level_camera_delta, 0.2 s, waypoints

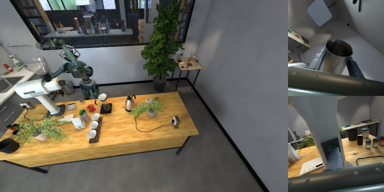R -1341 1033 1020, 6 8 -99, -100 -1 -6, 0. L -1108 397 1183, -58 -20 -79, -53 -65 55, 57. Base. Camera 1274, 0 70 71, 100 0 0

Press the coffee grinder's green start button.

R500500500500500500501 L492547509497497491490 B500500500
